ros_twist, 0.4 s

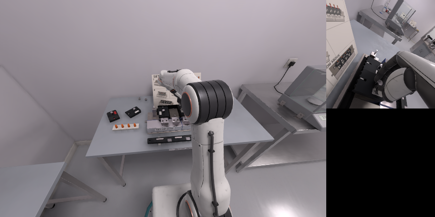R 631 -79 941, 4 -5 -100, -15 -99 4, 6, tips 21 53 176, 33 80 177, 9 79 177, -15 61 79, -31 59 72. Base. Head -6 42. Camera 25 148 1500, 74 -8 -67, -10 -99 0

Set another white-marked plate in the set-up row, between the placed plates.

twist: {linear: {x: 0.000, y: 0.001, z: -0.022}, angular: {x: 0.00, y: 0.00, z: 0.00}}
gripper: {position: 0.000}
thumb: {thumb_x: 0.000, thumb_y: 0.000, thumb_z: 0.000}
index: {index_x: 0.000, index_y: 0.000, index_z: 0.000}
middle: {middle_x: 0.000, middle_y: 0.000, middle_z: 0.000}
ring: {ring_x: 0.000, ring_y: 0.000, ring_z: 0.000}
little: {little_x: 0.000, little_y: 0.000, little_z: 0.000}
cmd_vel: {linear: {x: 0.000, y: 0.000}, angular: {z: 0.000}}
head: {pan: 0.00, tilt: 0.00}
